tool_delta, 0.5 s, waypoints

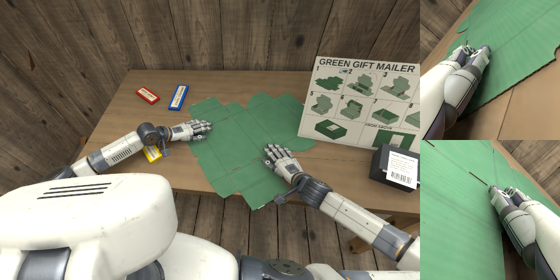R 182 781 412, -9 94 32, -30 -33 89, 33, tips 55 104 75, 28 146 94, 5 157 98, -17 147 95, -40 123 85. L -149 778 576, 25 96 15, -85 29 -45, 32, tips 55 -104 74, 28 -144 93, 3 -157 97, -19 -147 95, -40 -123 85. Base. Camera 1533, -8 80 60, 100 10 0

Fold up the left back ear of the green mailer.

R496492511507501503484t500501500i496490511m497486514r498491509l500500500 L502503511494501501485t500500500i500504506m503510512r503505506l500500500 B500500500
